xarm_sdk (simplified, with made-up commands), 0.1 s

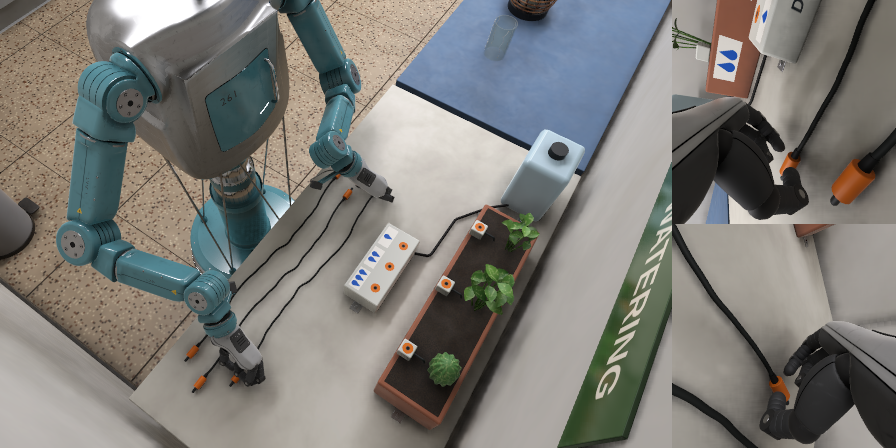R 496 -455 847, 3 -47 -88, 100 7 0, 13, tips 17 27 106, 17 67 107, 6 44 74. L 457 116 848, -3 47 -88, -100 -7 0, 13, tips 18 -27 107, 18 -67 108, 6 -44 74. Base. Camera 773 -510 1914, -28 39 -88, 79 61 2
right.set_servo_cartesian([496.4, -454.9, 847.0, 180.0, 27.8, 94.1])
right.set_gripper_position(119)
right.move_thumb(17.2, 26.6, 106.4)
right.move_index(17.3, 66.6, 107.3)
right.move_middle(6.1, 43.6, 74.2)
left.set_servo_cartesian([457.0, 116.4, 848.5, 180.0, 27.9, -86.1])
left.set_gripper_position(116)
left.move_thumb(17.7, -27.0, 106.8)
left.move_index(17.6, -66.7, 108.0)
left.move_middle(6.1, -43.5, 74.3)
base.move(0.0, 0.0, 0.0)

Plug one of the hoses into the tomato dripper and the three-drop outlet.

right.set_servo_cartesian([496.5, -455.2, 839.5, 180.1, 28.3, 94.1])
right.set_gripper_position(118)
right.move_thumb(16.8, 26.3, 106.3)
right.move_index(16.9, 66.6, 107.2)
right.move_middle(6.0, 43.6, 74.5)
left.set_servo_cartesian([456.8, 116.0, 840.5, 180.1, 28.4, -86.4])
left.set_gripper_position(118)
left.move_thumb(17.2, -26.4, 106.6)
left.move_index(17.4, -66.4, 107.9)
left.move_middle(6.1, -43.6, 74.6)
